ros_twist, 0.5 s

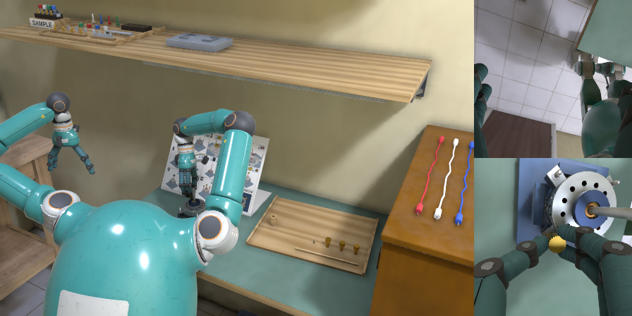R 435 -42 979, -25 -16 -96, -97 11 24, 7, tips 0 -12 145, 12 12 147, -12 12 146. L 320 341 1094, 0 0 -100, 0 -100 0, 126, tips 0 75 145, 12 -74 147, -12 -74 147. Camera -834 -500 1815, 86 20 -46, 22 -98 0

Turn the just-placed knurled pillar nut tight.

right_twist: {linear: {x: -0.001, y: -0.004, z: 0.000}, angular: {x: -0.39, y: -0.24, z: -1.44}}
right_gripper: {position: 0.000}
right_thumb: {thumb_x: 0.000, thumb_y: 0.000, thumb_z: 0.000}
right_index: {index_x: 0.000, index_y: 0.000, index_z: 0.000}
right_middle: {middle_x: 0.000, middle_y: 0.000, middle_z: 0.000}
left_twist: {linear: {x: 0.000, y: 0.000, z: 0.000}, angular: {x: 0.00, y: 0.00, z: 0.00}}
left_gripper: {position: 0.126}
left_thumb: {thumb_x: 0.000, thumb_y: 0.000, thumb_z: 0.000}
left_index: {index_x: 0.000, index_y: 0.000, index_z: 0.000}
left_middle: {middle_x: 0.000, middle_y: 0.000, middle_z: 0.000}
